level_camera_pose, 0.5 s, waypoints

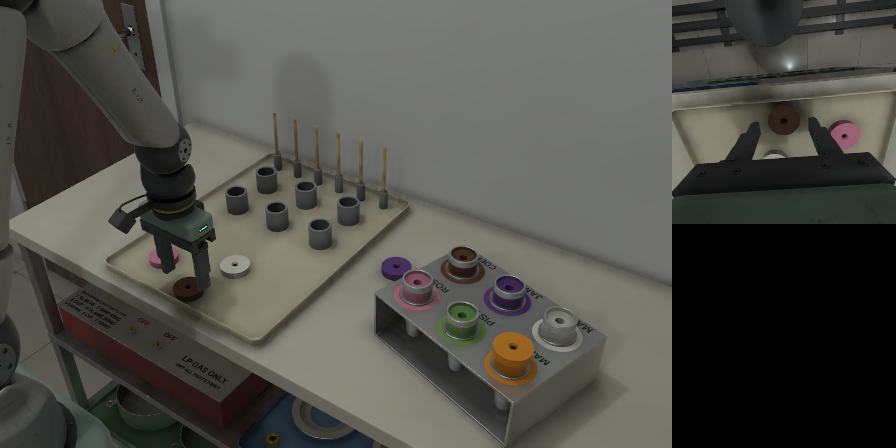R -247 692 862, 0 100 -1, -81 0 58, 66. Base. Camera 735, -1 57 82, 100 2 0
R438673466500600499419500558066 B500500500

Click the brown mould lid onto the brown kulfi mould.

R439679466500600499419500559066
